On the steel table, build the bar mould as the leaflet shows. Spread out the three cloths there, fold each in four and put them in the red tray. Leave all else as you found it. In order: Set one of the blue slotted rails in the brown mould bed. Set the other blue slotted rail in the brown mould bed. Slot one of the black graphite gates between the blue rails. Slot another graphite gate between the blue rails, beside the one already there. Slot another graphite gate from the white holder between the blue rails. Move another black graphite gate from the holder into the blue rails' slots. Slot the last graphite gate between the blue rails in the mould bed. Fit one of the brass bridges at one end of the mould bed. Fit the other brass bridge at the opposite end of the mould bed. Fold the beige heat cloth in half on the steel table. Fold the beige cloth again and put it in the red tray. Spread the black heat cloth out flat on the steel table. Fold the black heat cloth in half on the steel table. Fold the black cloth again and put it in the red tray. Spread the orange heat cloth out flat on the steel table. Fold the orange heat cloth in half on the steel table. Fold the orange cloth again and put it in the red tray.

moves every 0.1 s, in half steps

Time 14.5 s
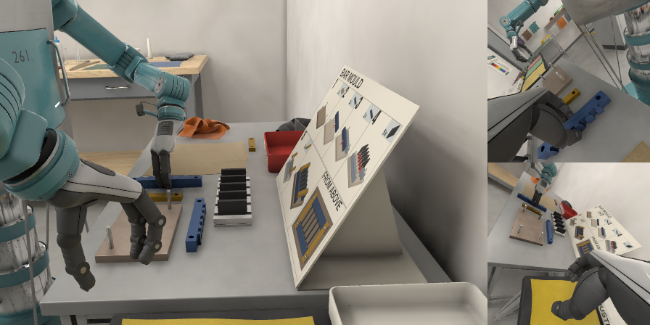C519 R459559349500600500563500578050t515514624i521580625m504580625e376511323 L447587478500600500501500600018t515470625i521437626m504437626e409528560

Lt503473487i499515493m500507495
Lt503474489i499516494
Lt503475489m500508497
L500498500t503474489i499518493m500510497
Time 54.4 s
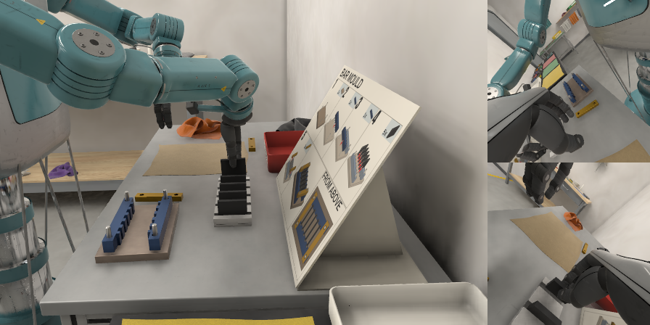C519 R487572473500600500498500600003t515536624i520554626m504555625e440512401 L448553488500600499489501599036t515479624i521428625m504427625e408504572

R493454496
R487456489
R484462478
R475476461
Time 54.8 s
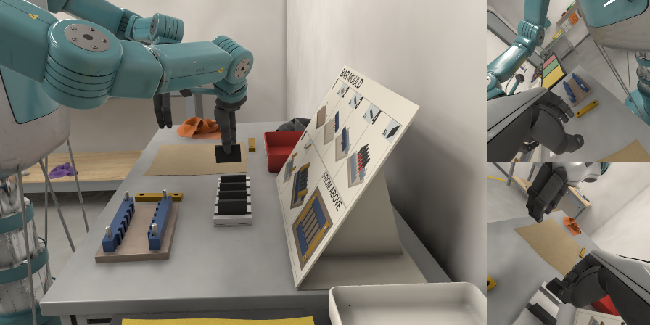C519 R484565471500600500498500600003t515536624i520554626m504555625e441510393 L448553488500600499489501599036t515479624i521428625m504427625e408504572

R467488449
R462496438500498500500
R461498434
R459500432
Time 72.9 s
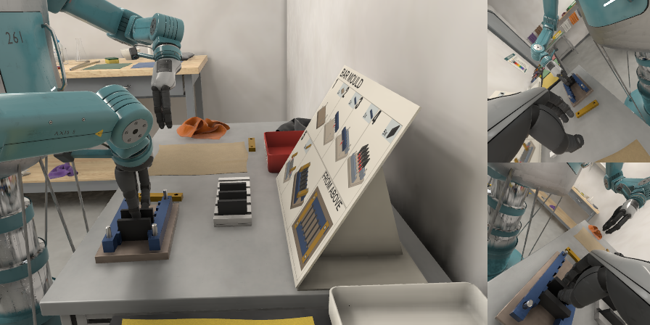C519 R446576417498600501493499600007t514535625i520558625m504557626e409514338 L448553488500600499489501599036t515479624i521428625m504427625e408504572

Rt500498500i500503500m500503500
Rt500498499m500503500
hold
hold
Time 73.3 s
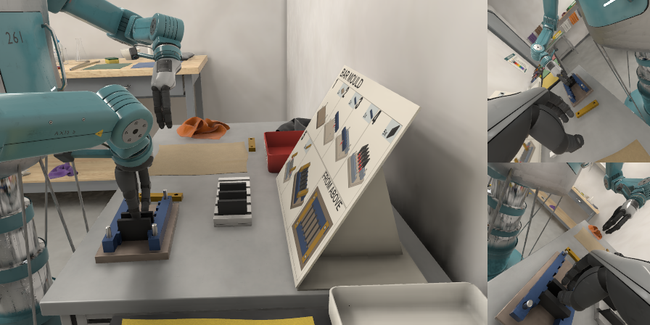C519 R446576418498600501493499600011t514533624i520560625m504561625e409514338 L448553488500600499489501599036t515479624i521428625m504427625e408504572

R500496500t501500500
R500488500t501500501
R502478499i501501500
R502472501
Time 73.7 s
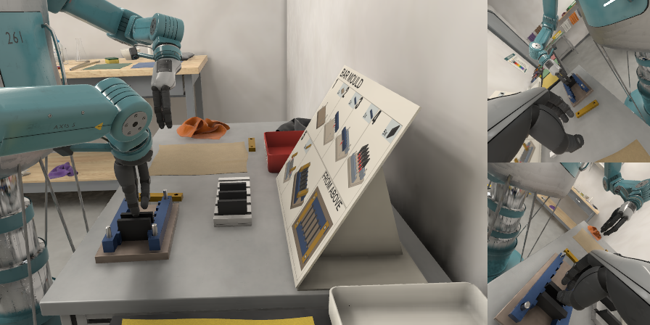C519 R446573417498600501493499600012t515533624i521560625m504561625e409513338 L448553488500600499489501599036t515479624i521428625m504427625e408504572

R511468509
R519468518500502500500
R535476530498504501500t500499500
R549484543498506499500
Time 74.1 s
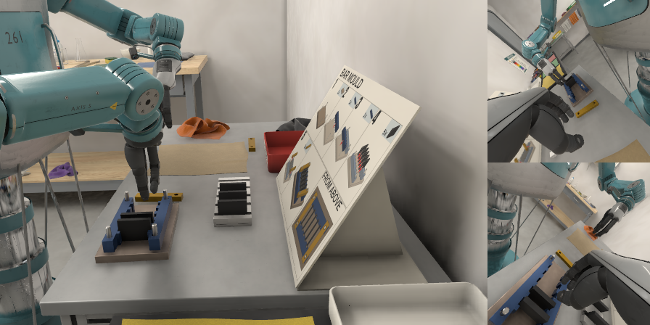C519 R452567422498600500495500600013t515533625i521561625m504561625e414513340 L448553488500600499489501599036t515479624i521428625m504427625e408504572

R558490553499506498500
R563492555499506498500
R565496557499506498500
R568500558
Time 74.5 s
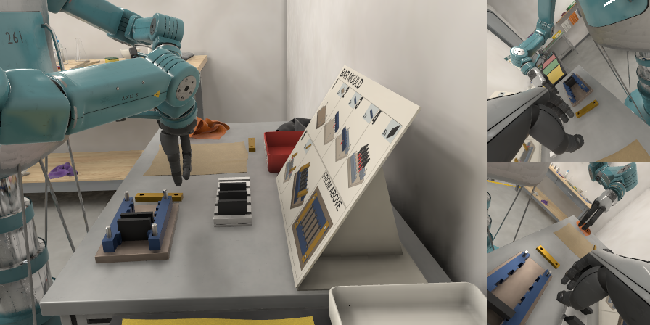C519 R463566432499600500499500600013t515532625i521561625m504561625e424515352 L448553488500600499489501599036t515479624i521428625m504427625e408504572

R565506557499502498500
R565510557499502498500
R563514555
R560516554
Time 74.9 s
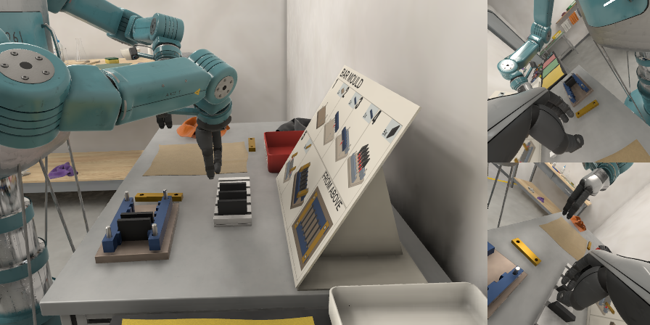C519 R479569446499600500500500600013t515532625i521561625m504561625e433516368 L448553488500600499489501599036t515479624i521428625m504427625e408504572

R552520546
R541522536
R527522522
R515520510
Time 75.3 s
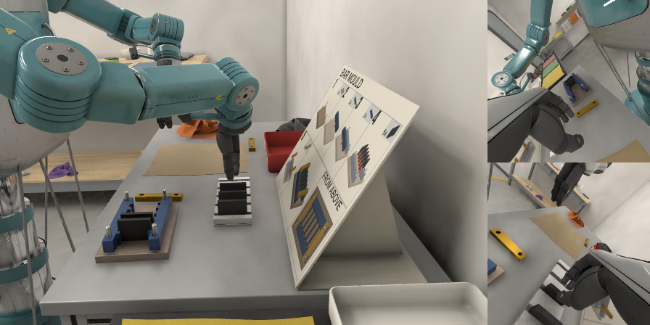C519 R486573452499600500500500600013t515532625i521561625m504561625e437515382 L448553488500600499489501599036t515479624i521428625m504427625e408504572

R507518504
R502512501
R501506502
hold
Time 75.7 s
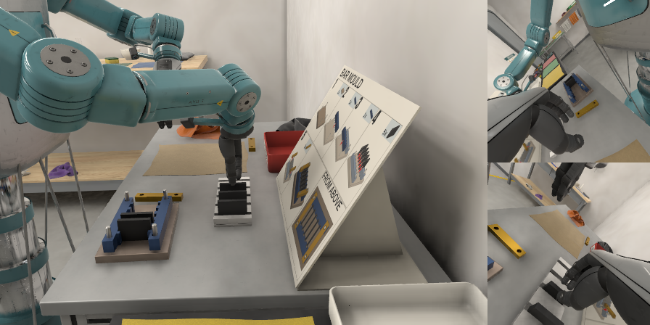C519 R487575453499600500500500600013t515532625i521561625m504561625e437516384 L448553488500600499489501599036t515479624i521428625m504427625e408504572

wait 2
R502502499t500497500i500503500m500504500
R502506499
R500510500i500503500
R499514498
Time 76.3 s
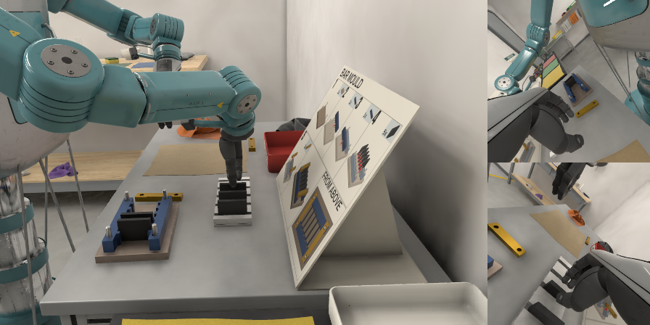C519 R487576453499600500500500600019t515530625i521564625m504564625e437516384 L448553488500600499489501599036t515479624i521428625m504427625e408504572

R499514498
R502514499501500498500
R502512499
R500508500
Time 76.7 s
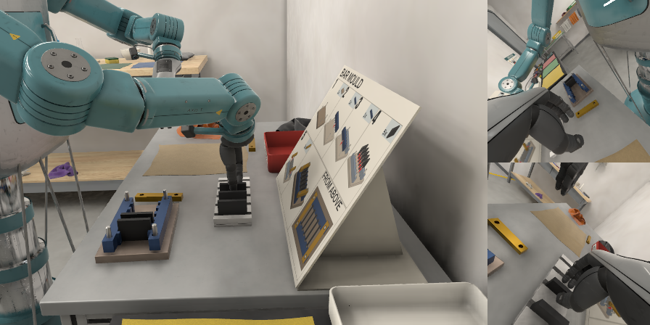C519 R487579453500600500500500600020t515530625i521564625m504565625e436517385 L448553488500600499489501599036t515479624i521428625m504427625e408504572

R500504500
hold
hold
hold
Rt500506500i500495500m500495500
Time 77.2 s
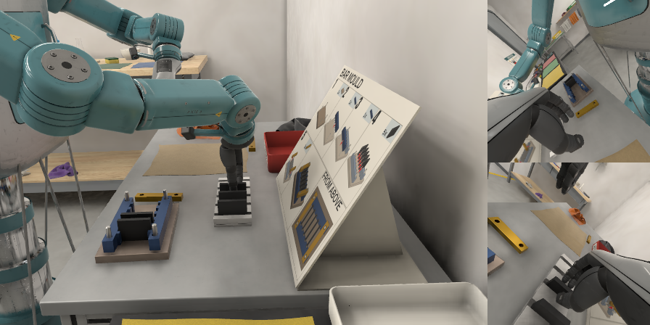C519 R487580453500600500500500600020t515530625i521564625m504565625e436517385 L448553488500600499489501599036t515479624i521428625m504427625e408504572

hold
Rt500506500i500495500m500495500
Rt500505500i500494500m500494500
Rt500505500i500494500m500495500
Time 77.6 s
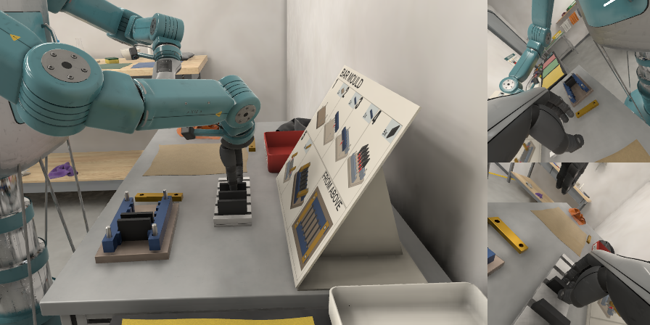C519 R487580453501600500500500600007t515536625i521558626m504559626e436517385 L448553488500600499489501599036t515479624i521428625m504427625e408504572

Rt500505500i500494500m500494500
Rt501504498i500497499m500498499
Rt501512496i499493497m501497498
Rt502519492i499490495m501495496
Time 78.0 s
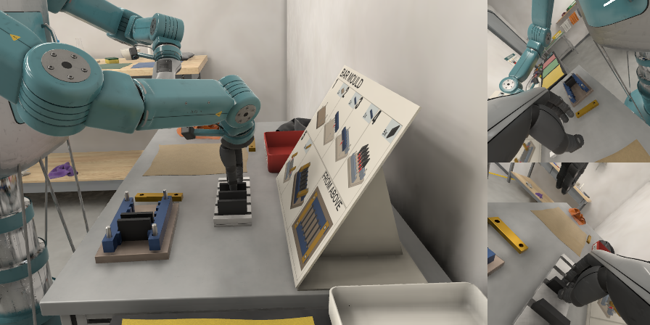C519 R488580453501600500500500600003t515537625i521556626m504556626e436517385 L448553488500600499489501599036t515479624i521428625m504427625e408504572

Rt502519492i499489495
Rt502519493i499488495m500493497
Ri499487495
hold
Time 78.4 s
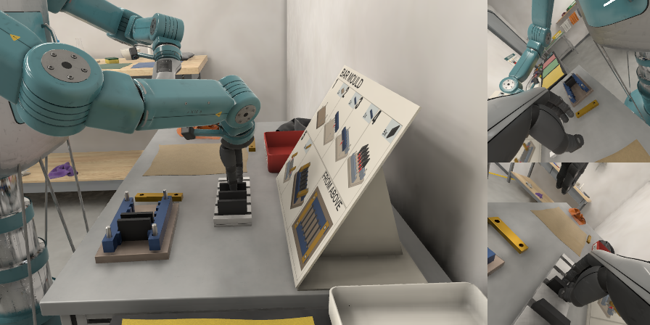C519 R487580453501600500500500600002t515538624i521556625m504556625e436517385 L448553488500600499489501599036t515479624i521428625m504427625e408504572

hold
hold
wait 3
R500496500
R500492500
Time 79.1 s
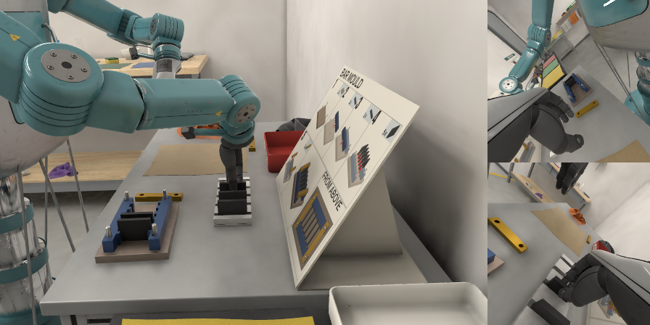C519 R487579453501600500500500600002t515538624i522555625m504556625e436517385 L448553488500600499489501599036t515479624i521428625m504427625e408504572

R500486500
R500478500
R498470499
R498462499e509484481
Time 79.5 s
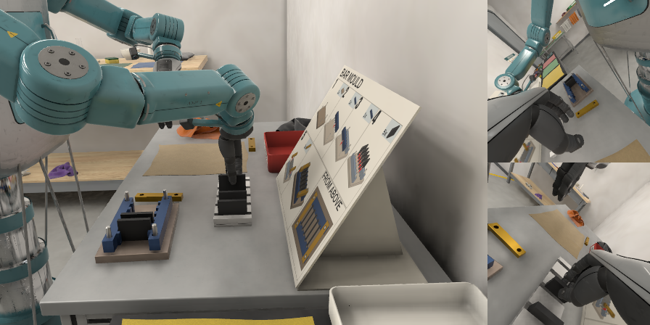C519 R487574453501600500500500600002t515538624i522555625m504556625e437516383 L448553488500600499489501599036t515479624i521428625m504427625e408504572

R496456499
R491452496
R481456491
R472464481501500502500
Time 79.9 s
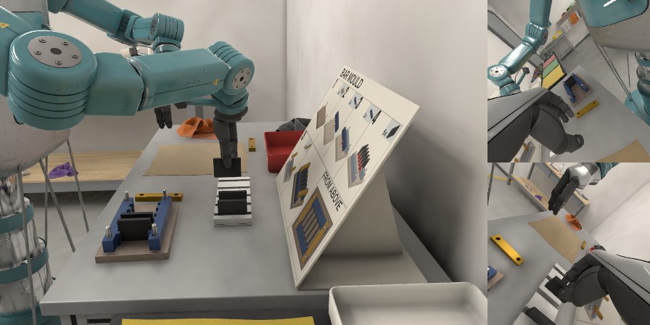C519 R484565451501600500500500600002t515538624i522555625m504556625e438513377 L448553488500600499489501599036t515479624i521428625m504427625e408504572

R459478470
R446490461501498502500
R438498455
R435500453501498502500
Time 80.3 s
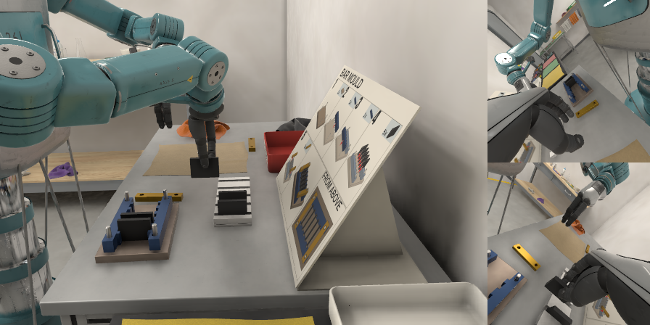C519 R475563444500600500499500600002t515538624i522555625m504556625e433515365 L448553488500600499489501599036t515479624i521428625m504427625e408504572

R435500453501498504500
R435498453
R435500453499498502500
R435500453499496502500
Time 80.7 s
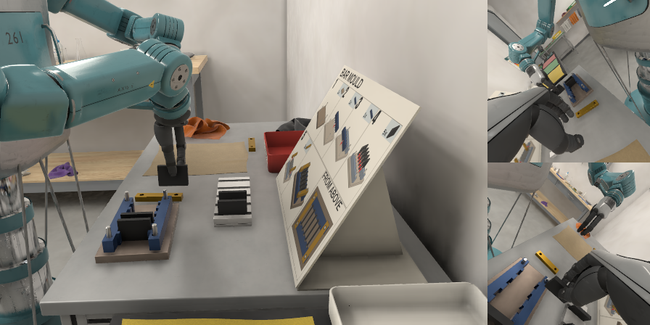C519 R459563433499600500498500600002t515538624i522555625m504556625e424515352 L448553488500600499489501599036t515479624i521428625m504427625e408504572

R440502454
R445504459501498504500
R456508467
R466514476
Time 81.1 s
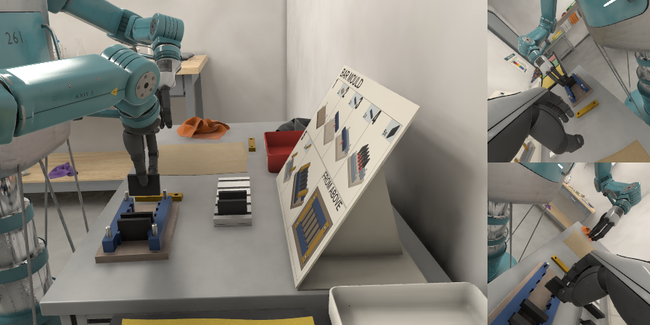C519 R448564425497600501497499600002t515538624i522555625m504556625e415513342 L448553488500600499489501599036t515479624i521428625m504427625e408504572

R480520487
R488524493
R495526495e495500497
R497522497
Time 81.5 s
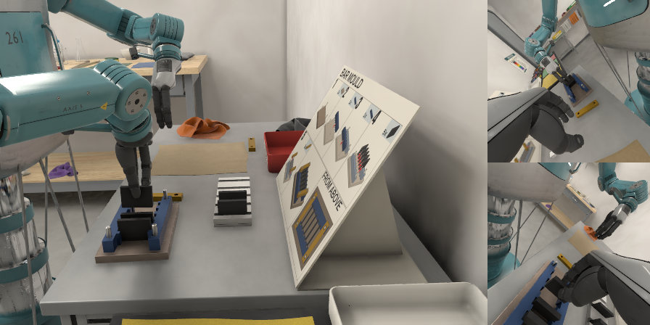C519 R446569423497600501497499600002t515538624i522555625m504556625e412514340 L448553488500600499489501599036t515479624i521428625m504427625e408504572

R499514498
R498510499
hold
R500502500
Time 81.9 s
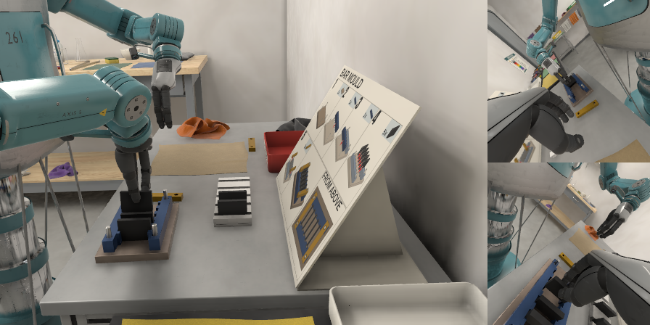C519 R445570423497600501497499600002t515538624i522555625m504556625e412514340 L448553488500600499489501599036t515479624i521428625m504427625e408504572

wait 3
R500500500
R502502499502498499500
R502504499
R501504498501498498500
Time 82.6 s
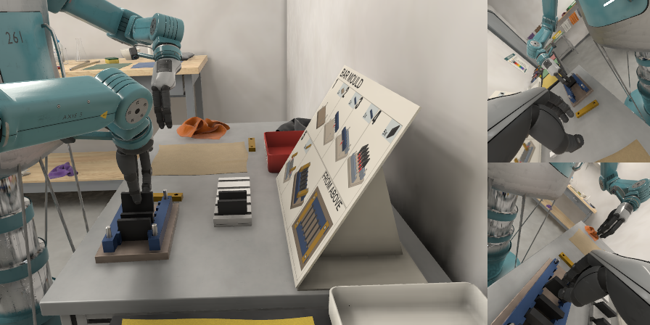C519 R446571423497600502496498600002t515538624i522555625m504556625e412514340 L448553488500600499489501599036t515479624i521428625m504427625e408504572

R501504498501498498500
R502504499502498499500
R502504499502498499500
R500506500
